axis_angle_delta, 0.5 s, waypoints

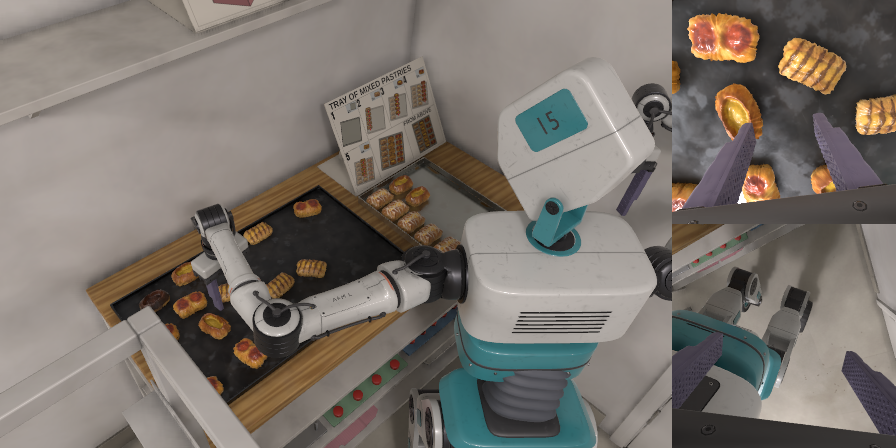R 240 -170 314, -14 13 -98, 15 -98 -16, 128. L 176 671 88, 0 -1 -100, 74 -67 1, 62. Base. Camera -651 423 1183, 70 -1 -72, -1 -100 0

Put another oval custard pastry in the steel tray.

right position: 0.0 0.0 0.0
left position: -3.8 4.5 -2.4; rotation: 0.06 0.00 1.00 9.5
